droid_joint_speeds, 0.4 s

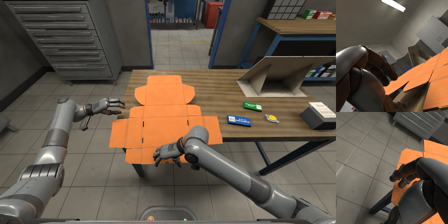R joints 9 36 -47 130 48 -73 -19, 338 -2 793, -10 -1 -99, 13 99 -2, 92, tips 17 -7 124, 29 101 124, 6 101 125, -17 101 121. L joints 25 32 10 59 116 -87 -96, 610 265 867, 34 -74 -58, -10 59 -80, 39, tips 17 -19 124, 26 -74 125, 6 -75 124, -13 -40 66. Torso joints 639. Base. Head 0 49. Camera 128 0 1391, 66 0 -75, 0 -100 0

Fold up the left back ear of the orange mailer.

[0.00, 0.00, 0.00, 0.00, 0.00, 0.00, 0.00, 0.05, 0.000, 0.000, 0.000, 0.000, 0.000, 0.000, 0.000, 0.000, 0.000, 0.000, 0.000, 0.000, -0.05, -0.16, -0.07, 0.10, -0.06, 0.12, -0.03, 0.59, 0.000, 0.000, 0.000, 0.000, 0.000, 0.000, 0.000, 0.000, 0.000, 0.000, 0.000, 0.000, 0.000, 0.000, 0.000, 0.000, 0.00, 0.00]
